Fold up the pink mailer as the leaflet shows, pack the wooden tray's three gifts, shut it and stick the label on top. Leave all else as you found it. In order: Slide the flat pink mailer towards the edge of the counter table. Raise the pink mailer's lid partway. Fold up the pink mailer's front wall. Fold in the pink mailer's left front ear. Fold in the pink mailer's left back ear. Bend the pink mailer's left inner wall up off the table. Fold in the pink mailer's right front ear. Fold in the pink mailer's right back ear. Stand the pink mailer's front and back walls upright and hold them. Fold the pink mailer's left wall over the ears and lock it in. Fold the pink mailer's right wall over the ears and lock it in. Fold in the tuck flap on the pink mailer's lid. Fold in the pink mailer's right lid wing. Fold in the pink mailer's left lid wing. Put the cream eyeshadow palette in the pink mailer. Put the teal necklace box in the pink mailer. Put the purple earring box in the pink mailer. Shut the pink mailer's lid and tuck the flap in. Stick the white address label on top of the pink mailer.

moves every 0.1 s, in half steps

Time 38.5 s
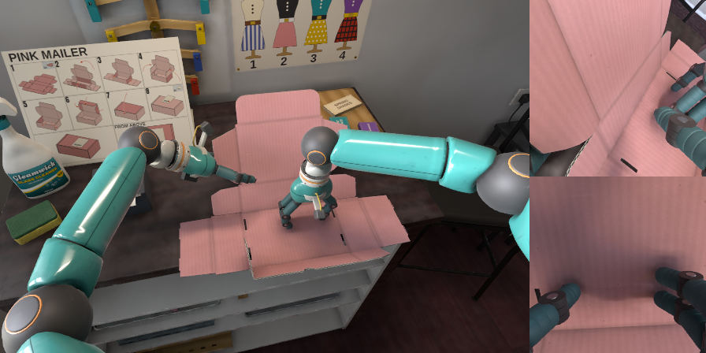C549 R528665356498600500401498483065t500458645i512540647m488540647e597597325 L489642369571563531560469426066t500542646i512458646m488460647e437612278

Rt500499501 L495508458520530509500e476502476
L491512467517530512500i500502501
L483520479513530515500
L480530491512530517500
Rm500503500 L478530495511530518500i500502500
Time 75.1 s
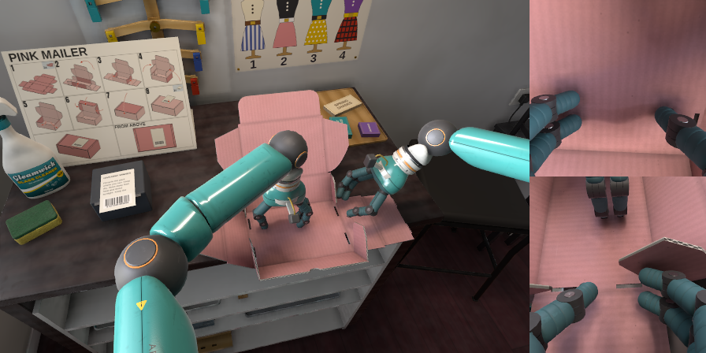C549 R552656362437577489483500599035t500474646i512526646m488525647e642599318 L514665353501600501402501482065t500542645i512459646m488460646e466609296

R449504525i500499500 Lm500503501
R450514528
R457520527e451510517 Lt500497501m500502501
R473520521
R491512511i500501500 Li500495502
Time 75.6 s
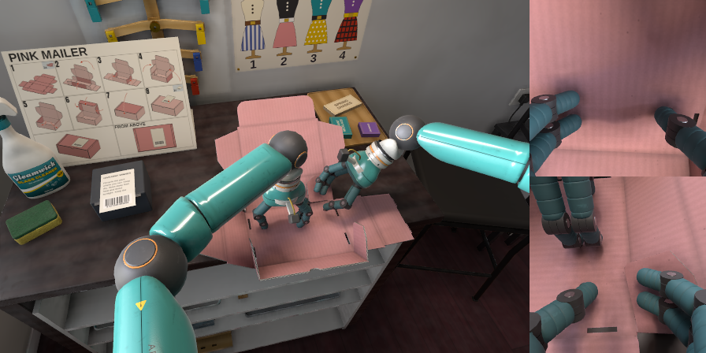C549 R541659367437577489483500599034t500474646i512525646m488524646e630601323 L514665353501600501402501482065t500541646i512459647m488460647e466609296

R517500492 Li500495501
R542488480
R562488484 Lm500502500
R571496493499500502500 Li500496501
R569502498499498506500
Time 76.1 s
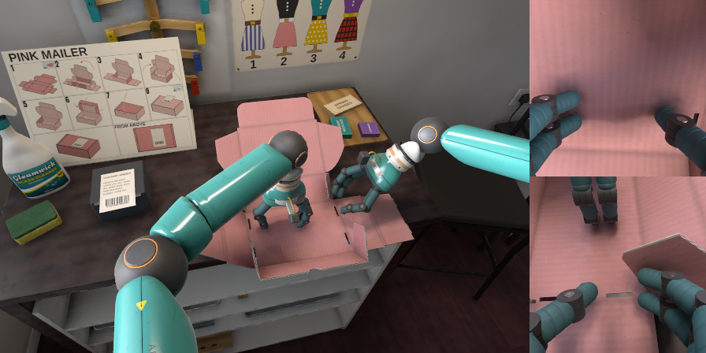C549 R553657364436576489483500599035t500474646i512525646m488525647e642599318 L514665353501600501402501482065t500541646i512459647m488460647e466609296

R562504499497498512500e549508474 Lt500497500
R547506497495500522500
R537506495493500530500
R533508495492500532500 Lm500501500
R528506495494500532500
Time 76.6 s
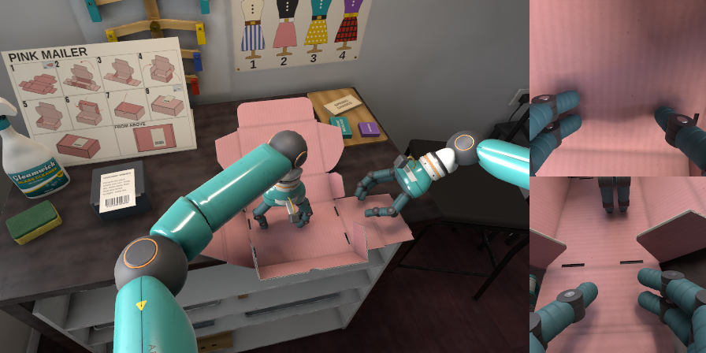C549 R566657362422561486483500599035t500474646i512525646m488525647e654607311 L514665353501600501402501482065t500541646i512459647m488460647e466609296

R516504498497500521500
hold
Li500496501
hold
Rt500496500i500504500m500504500 Lt500498500m500501500
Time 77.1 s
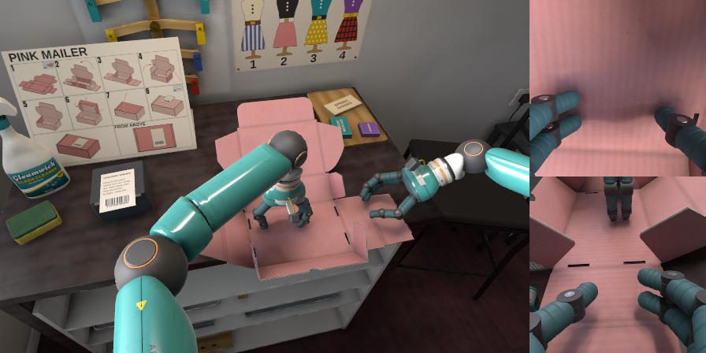C549 R568657361416553486483499599035t500474646i512525646m488526647e656610309 L514665353501600501402501482065t500541646i512459647m488460647e466609296

Rt500487500i500513500m500513500 Li500497501
Rt500479500i500521500m500521500
Rt500474500i500526500m500526500
Rt500471500i500527500m500528500
Rt500471500i500529500m500528500
